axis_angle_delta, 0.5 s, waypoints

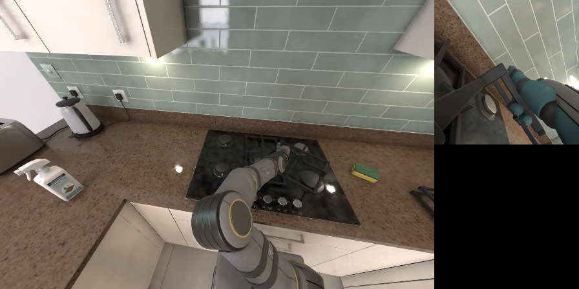R 527 -58 109, 34 -37 -87, 81 -35 47, 0, tips 50 85 63, 18 42 67, 4 40 66. Base. Head 10 43. Camera 22 174 618, 72 13 -68, 17 -98 0

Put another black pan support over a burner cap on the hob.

position: 6.4 13.4 -0.6; rotation: -0.01 0.05 1.00 12.9; thumb: 0.4 -0.4 0.4; index: 0.0 0.1 -0.2; middle: 0.0 0.1 -0.3
base: 0.0 0.0 0.0
